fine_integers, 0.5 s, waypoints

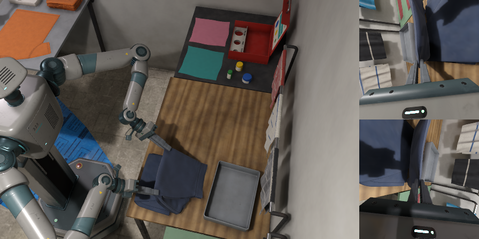R 633 -116 962, 80 21 -57, 58 0 81, 7. L 634 122 962, 80 -21 -57, -58 0 -81, 7. Base. Camera 899 -620 2436, -14 53 -84, 97 22 -2
63332,-11618,96173,16031,17912,10583,690,63426,12155,96218,-16044,17905,-10530,742,0,0,0

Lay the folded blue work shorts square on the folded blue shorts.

60069,-11641,93412,15425,17439,11011,762,60191,12156,93498,-15406,17408,-10990,608,-2,19,-2
